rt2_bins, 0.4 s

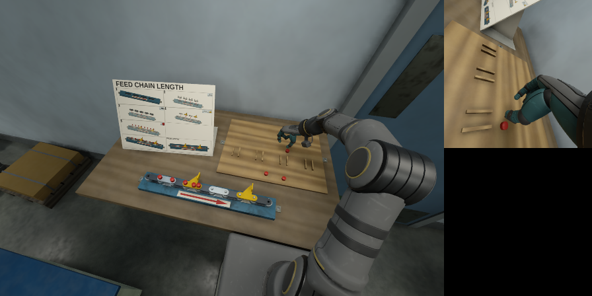R 561 33 935, 0 0 -100, 60 80 0, 17, tips 13 19 104, 13 60 106, 5 37 62. Base. Head 13 50. Camera 15 176 1503, 62 14 -77, 23 -97 0

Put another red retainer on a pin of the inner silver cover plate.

0 136 112 112 129 127 142 204 128 128 128 128 128 128 128 128 128 128 128 128 128 128
